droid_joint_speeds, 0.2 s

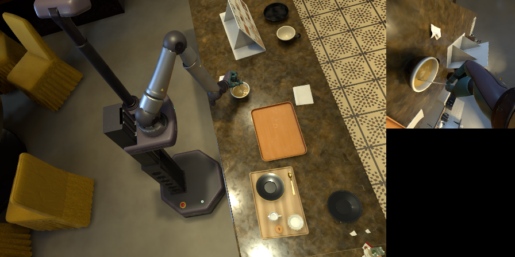R joints -40 52 -25 120 -38 -59 -49, 521 230 135, 83 9 -56, -20 97 -14, 0, tips 15 39 125, 17 51 126, 6 45 65, -10 42 57, -22 41 52. Torso joints 974. Base. Camera 440 -691 1532, -14 44 -89, 97 -13 -21

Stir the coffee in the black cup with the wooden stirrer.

[-0.37, -0.07, 0.16, 0.09, 0.48, 0.18, -0.14, 1.00, 0.000, 0.000, 0.000, 0.000, 0.000, 0.000, 0.000, 0.000, 0.000, 0.000, 0.000, 0.000, 0.000, 0.000, 0.000, 0.000, 0.000, 0.000, 0.00]
